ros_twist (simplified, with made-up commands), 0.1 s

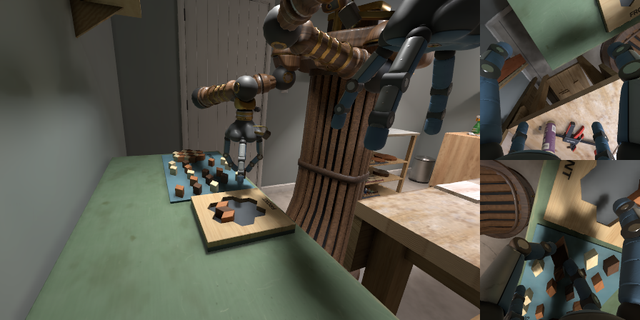R 543 22 104, 0 0 -100, 77 -64 0, 24, tips 0 -22 178, 117 0 176, 0 21 178, -118 0 176. L 633 528 334, 0 0 -100, 0 -100 0, 195, tips 0 110 179, 110 0 179, 0 -110 179, -110 0 179. Base. Camera 1018 635 377, -58 -76 -30, -80 59 4

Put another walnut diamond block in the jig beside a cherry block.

right_twist: {linear: {x: 0.110, y: 0.058, z: 0.000}, angular: {x: 0.03, y: -0.02, z: 0.67}}
right_gripper: {position: 0.009}
right_thumb: {thumb_x: 0.000, thumb_y: 0.000, thumb_z: 0.000}
right_index: {index_x: 0.000, index_y: 0.000, index_z: 0.000}
right_middle: {middle_x: 0.000, middle_y: 0.000, middle_z: 0.000}
right_ring: {ring_x: 0.000, ring_y: 0.000, ring_z: 0.000}
left_twist: {linear: {x: 0.000, y: 0.000, z: 0.000}, angular: {x: 0.00, y: 0.00, z: 0.00}}
left_gripper: {position: 0.195}
left_thumb: {thumb_x: 0.000, thumb_y: 0.000, thumb_z: 0.000}
left_index: {index_x: 0.000, index_y: 0.000, index_z: 0.000}
left_middle: {middle_x: 0.000, middle_y: 0.000, middle_z: 0.000}
left_ring: {ring_x: 0.000, ring_y: 0.000, ring_z: 0.000}
cmd_vel: {linear: {x: 0.000, y: 0.000}, angular: {z: 0.00}}
